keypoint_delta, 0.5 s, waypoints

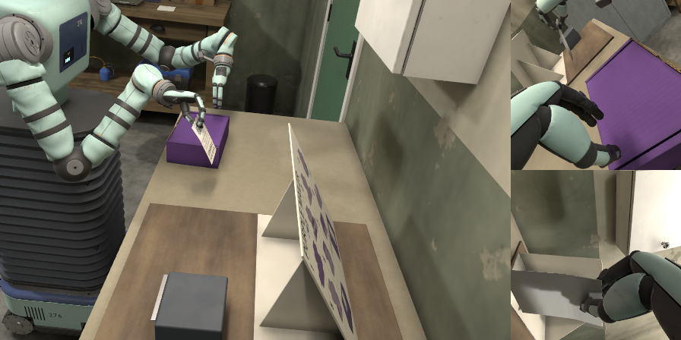R -98 464 945, 41 61 -68, 80 -60 -6, 0, tips 13 35 104, 19 42 105, 4 43 105. L -71 528 1250, 0 100 -6, -6 6 100, 35, tips 13 -15 105, 17 -63 105, 4 -64 106. Base. Camera 657, 5 53 85, 99 -10 0

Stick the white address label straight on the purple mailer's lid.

R469528693520485498517480498t503519492i498489495m500494497 L500500501501500500501500500t500500499i500500500m500500500 B500500500
